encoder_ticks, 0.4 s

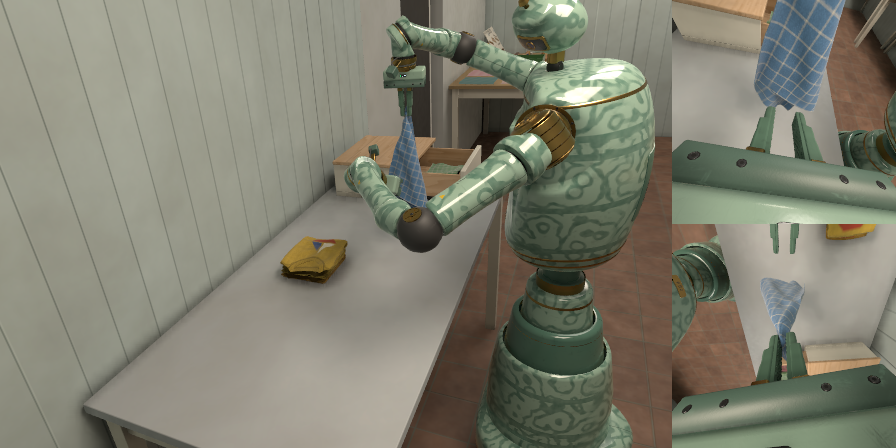R joints 118 14 -83 86 159 -136 26, 447 -40 1208, 1 -7 -100, 98 17 0, 8. L joints 60 46 -59 103 128 -68 -36, 458 74 1010, -4 -84 -54, -100 6 -2, 23. Torso joints 345. Base. Camera -22 1318 1558, 43 -79 -43, -90 -43 -9
3392,2206,1102,3023,3861,506,2341,8,2727,2569,1375,3225,3508,1272,1633,23,345,0,0,2048

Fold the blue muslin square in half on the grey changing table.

3378,2233,1132,3082,3868,487,2275,5,2732,2540,1369,3203,3524,1251,1621,23,345,0,0,2048
